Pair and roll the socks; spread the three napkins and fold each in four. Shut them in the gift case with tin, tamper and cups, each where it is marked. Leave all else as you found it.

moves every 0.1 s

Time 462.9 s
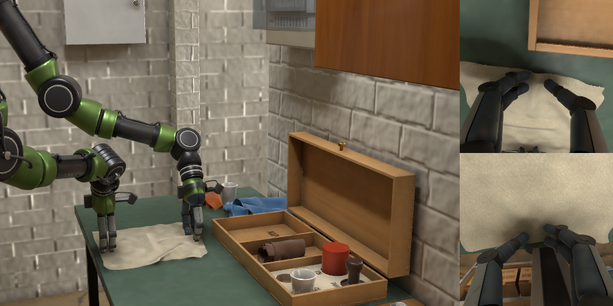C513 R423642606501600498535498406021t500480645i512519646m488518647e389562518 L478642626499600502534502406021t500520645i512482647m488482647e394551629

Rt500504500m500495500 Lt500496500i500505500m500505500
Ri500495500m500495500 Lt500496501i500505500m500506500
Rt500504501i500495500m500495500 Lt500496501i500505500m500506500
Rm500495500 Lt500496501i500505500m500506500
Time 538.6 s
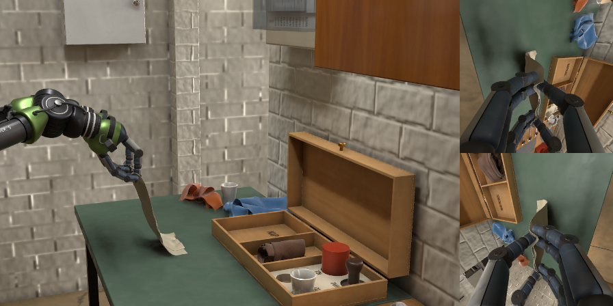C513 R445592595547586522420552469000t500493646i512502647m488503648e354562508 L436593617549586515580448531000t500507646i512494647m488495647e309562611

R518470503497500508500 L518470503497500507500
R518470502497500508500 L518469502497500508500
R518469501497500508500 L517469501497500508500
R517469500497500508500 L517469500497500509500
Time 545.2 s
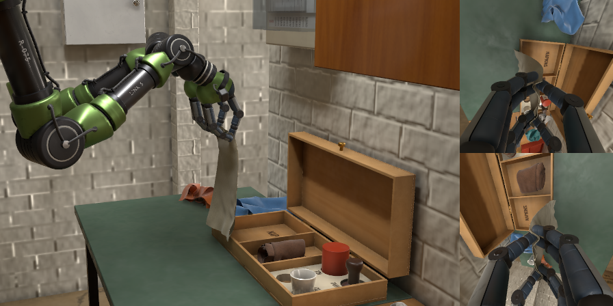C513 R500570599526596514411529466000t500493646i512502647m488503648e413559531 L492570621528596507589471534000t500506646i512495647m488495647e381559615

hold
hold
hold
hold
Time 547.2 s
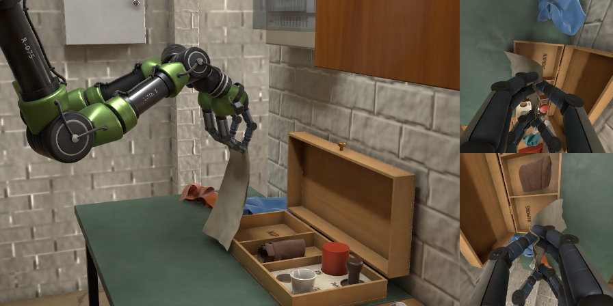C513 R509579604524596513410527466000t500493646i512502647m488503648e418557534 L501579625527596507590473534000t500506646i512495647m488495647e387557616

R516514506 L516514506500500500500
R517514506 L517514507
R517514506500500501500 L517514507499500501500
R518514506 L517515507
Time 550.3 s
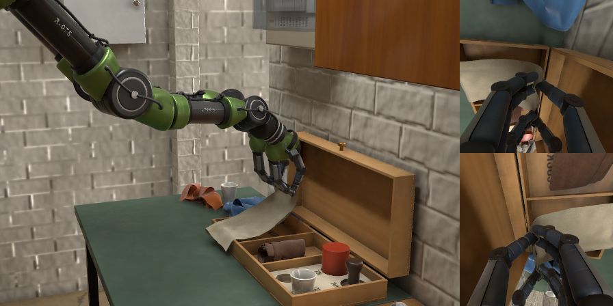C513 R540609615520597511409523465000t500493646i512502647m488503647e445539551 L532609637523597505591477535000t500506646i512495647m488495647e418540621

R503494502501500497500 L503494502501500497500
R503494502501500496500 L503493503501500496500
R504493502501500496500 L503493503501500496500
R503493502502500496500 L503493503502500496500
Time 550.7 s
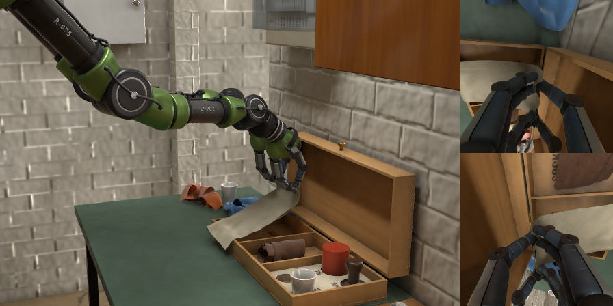C513 R541607616524596512410527465000t500493646i512502647m488503647e445539552 L533607638526596506590473534000t500506646i512495647m488495647e417540622

R503492502 L503492502
R503492501502500497500 L503492502501500497500
R503491501501500497500 L503491502501500497500
R503492501501500497500 L503492503501500497500
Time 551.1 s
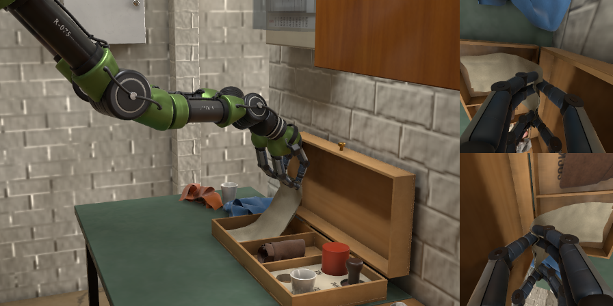C513 R543605617527595514411531466000t500493646i512502647m488503647e444539551 L535605639530595508589470534000t500506646i512495647m488495647e417540622

R503491502501500497500 L502492502501500497500
R502492502501500497500 L502492502501500497500
R502493501 L501493502
R500495500 L500494501
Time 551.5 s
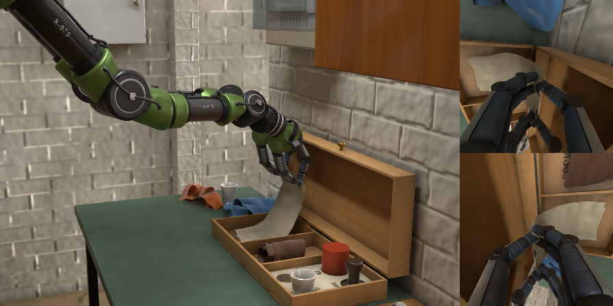C513 R544603618530594515412534466000t500493646i512502647m488503647e444539551 L536603640533594509588467533000t500506646i512495647m488495647e417541622

hold
L499498500
hold
hold
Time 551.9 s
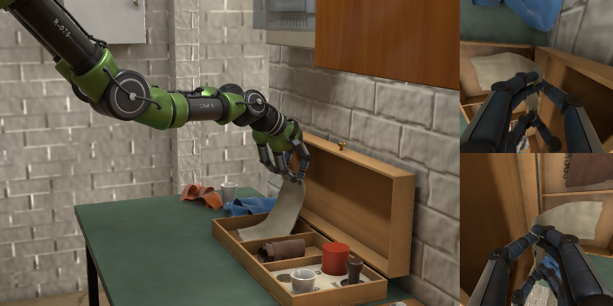C513 R544602618530594515412534466000t500493646i512502647m488503647e444539551 L536602640533594509588466533000t500506646i512495647m488495647e417541622

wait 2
R499502499 L498502500
R499506499 L498506500
R499512499 L498512500
R498516499 L498516499
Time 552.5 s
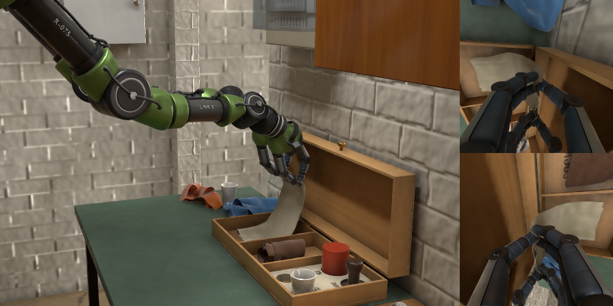C513 R544604618530594515412534466000t500493646i512502647m488503647e445539552 L536604640533594509588466533000t500506646i512495647m488495647e417540622

R497519498 L497519499
R495519497 L495519498
R493518496 L493518497
R491517495 L491517496
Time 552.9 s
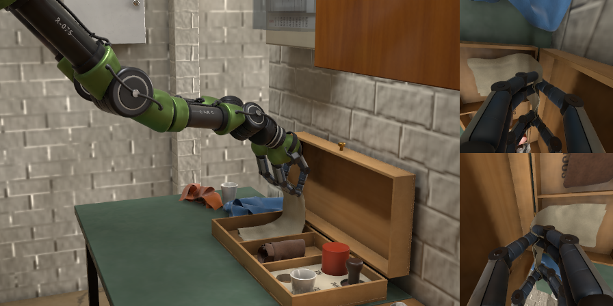C513 R544611618530594515412534466000t500493646i512502647m488503647e445538552 L535611640533594509588466533000t500506646i512495647m488495647e418540622

R489517495 L488517496
R487516494 L487516495
R487515494 L486516495
R486514494 L486514495
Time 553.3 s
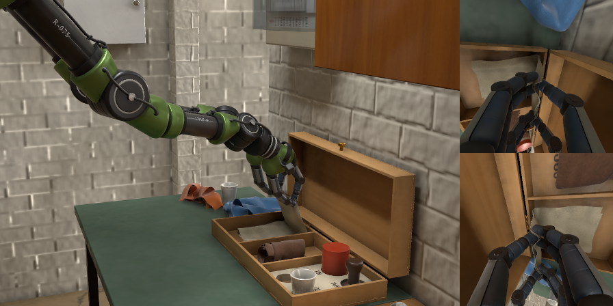C513 R540617616530594515412534466000t500493646i512502647m488503647e443540551 L532617638533594509588466533000t500506646i512495647m488495647e416542621

R486514494 L486514495
R485514493 L485514495
R485513493 L484513495
R484513493 L484512494
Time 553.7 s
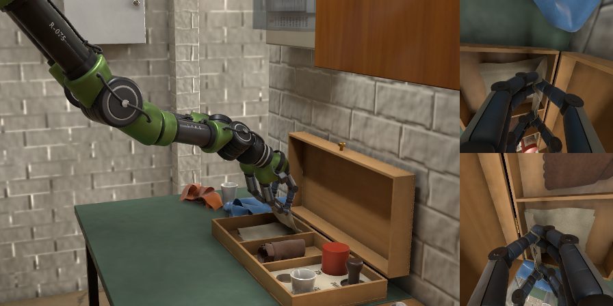C513 R535622615530594515412534466000t500493646i512502647m488503647e440543549 L527622636533594509588466533000t500506646i512495647m488495647e412544620

R484512493 L483512494
R484512493 L484512494
R484513493 L483513494
R484513494 L484512494
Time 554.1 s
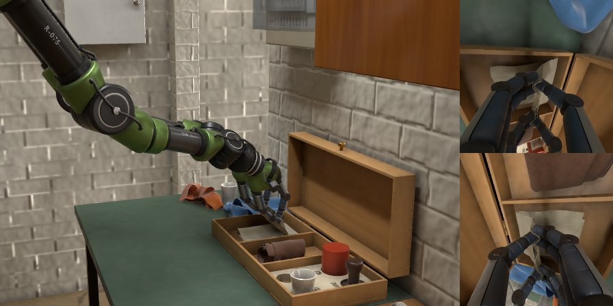C513 R530626613530594515412534466000t500493646i512502647m488503647e436546547 L522626634533594509588466533000t500506646i512495647m488495647e408547619

R484513494 L484513495
R484512494 L484512495
R484512493 L484513494
R484512493 L484512494
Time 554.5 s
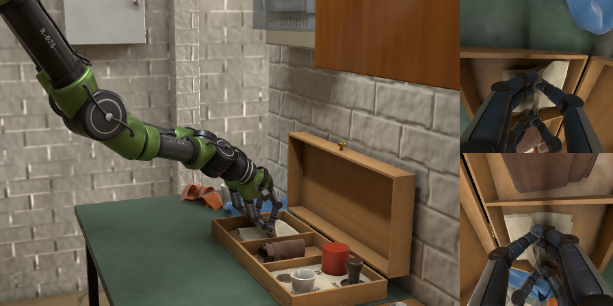C513 R525631611530594515412534466000t500493646i512502647m488503647e432549545 L517631633533594509588466533000t500506646i512495647m488495647e403550618

R484512493 L484512494
R484512493 L483512494
R484512493 L483512494
R484512493 L484512494
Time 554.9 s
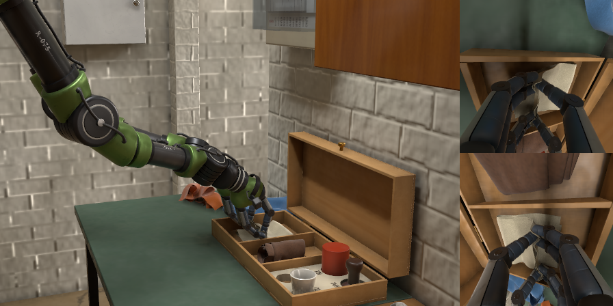C513 R520636609530594515412534466000t500493646i512502647m488503647e429551543 L512636630533594509588466533000t500506646i512495647m488495647e399552618

R486510494 L486509495
R489507495 L489507496
R493504497 L492504498
hold
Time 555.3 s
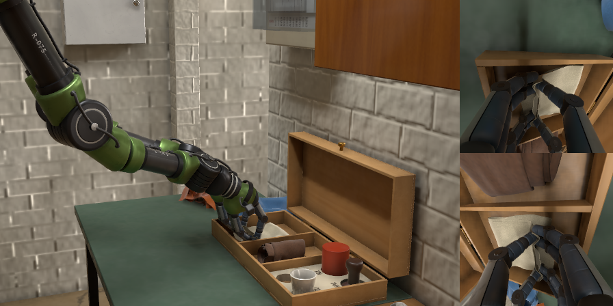C513 R516639607530594515412534466000t500493646i512502647m488503647e426553541 L508639629533594509588466533000t500506646i512495647m488495647e396554617

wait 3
L499499500
hold
Rt500523487i500482490m500481490 Lt500477486i500519490m500518491
R498499498500500501500t500511493i500493495m500492495 L497499499500500501500t500489493i500509495m500508495
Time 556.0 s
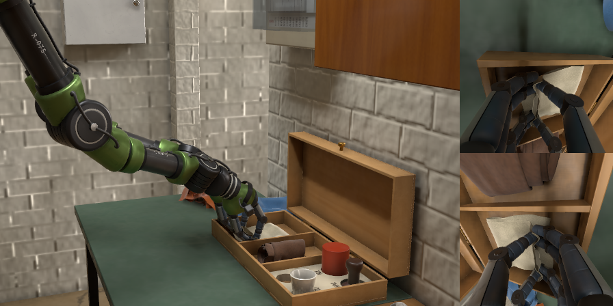C513 R516639607530594515412534466000t500493646i512502647m488503647e426553541 L508639629533594509588466533000t500507646i512495647m488495647e396554617

R496499498499500502500t500497499i500508499m500507499 L496499499499500502500t500504498i500495498m500494499
R496500498499500504500t500490500i500512499m500512499 L495500499499500503500t500510500i500489500m500489500
R496500498498500505500t500489501i500514500m500513500 L495500499498500504500t500511500i500488500m500488500
R496499499498500505500m500510500 L496499498498500505500t500509501m500491501
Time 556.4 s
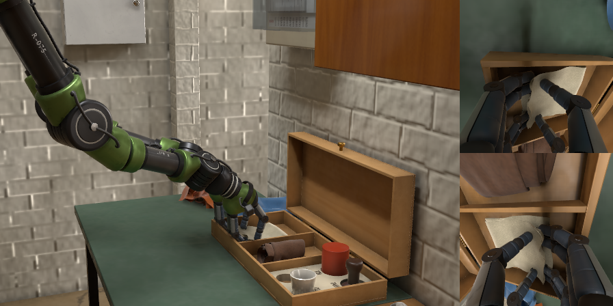C513 R515639607526596514411529466012t500484645i512513646m488514646e426553541 L507639629529595507589470534012t500516645i512487646m488487646e396554617

R496499499498500505500t500497500 L496500498498500506500t500503501i500493501m500494501
R496499499498500505500m500502500 L496499498498500506500m500496501
R496498499498500505500i500503501 L496499499498500505500t500499500
R496498498498500505500 L496499499498500504500i500497500
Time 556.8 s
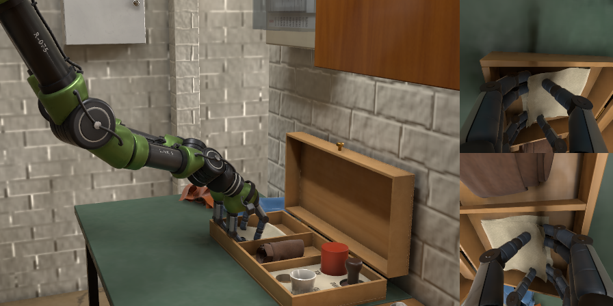C513 R514639606520597511409523465017t500483645i512516646m488516646e428552542 L506639628523597505591477535017t500517646i512483647m488483647e398553617

L497499499i500498500m500499500
R498499499
Ri500501500m500500501 L498499499500500501500
hold
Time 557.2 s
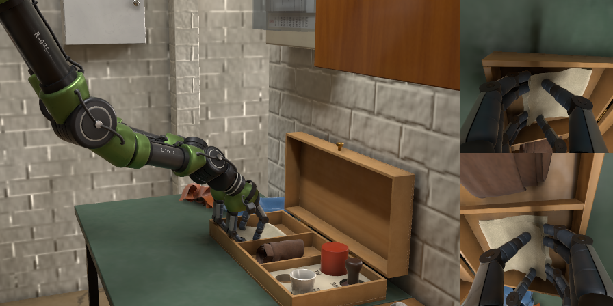C513 R514639606518598511409521465017t500483645i512517647m488517647e428552542 L506639628521598504591479535017t500517645i512483646m488483647e398553618

Rm500499500 Lm500500501
hold
Li500499501m500501500
Ri500501500
Ri500500501
R498499499500501501500 L498499499500500500500
R496498498 L497498499499500501500
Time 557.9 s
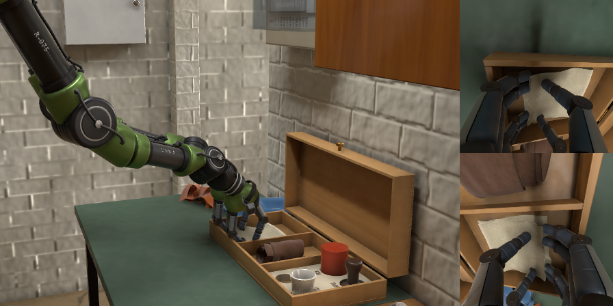C513 R514639606517598510408520465016t500483645i512516647m488516647e428552542 L505639628520598504592480535016t500517645i512484647m488484647e399553618

R495497498499500502500i500500499 L495497498499500502500i500499500
R495496498499500502500i500500499 L494496498499500502500i500499500
R494494498499500502500 L494494498
R494492497i500502500m500501500 L494492498
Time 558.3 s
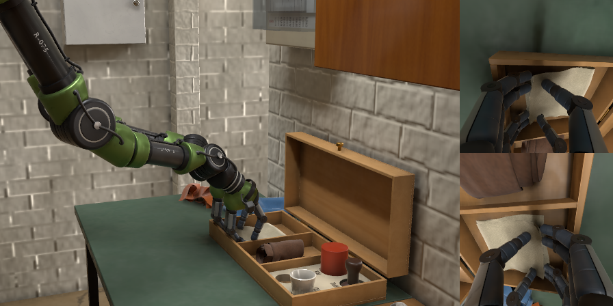C513 R512638606515598509408518465015t500483645i512514646m488515646e428552542 L504638628518598503592482535015t500517645i512484647m488484647e397553618

R495490497500500500500 L494490499
R495487496i500503501 L494487499
R496482496501500498500 L494482500501500499500
R496478496 L494478500501500498500i500499500
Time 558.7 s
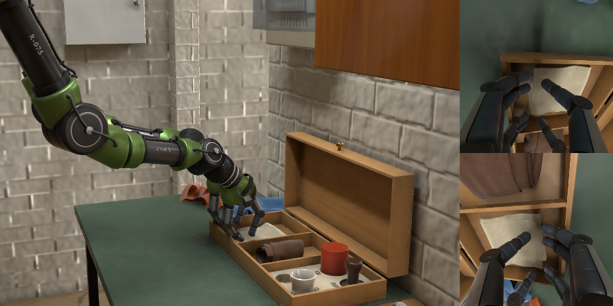C513 R511633605516598510408518465017t500483645i512517647m488516646e425554539 L502633627518598503592482535016t500517645i512483647m488484647e394555618

R496474497501500498500 L495474499501500498500i500501500
R495473497501500498500i500499500 L495473499501500498500i500501500
R496472498501500498500 L496472498501500498500
R496472498501500497500 L496472499501500498500
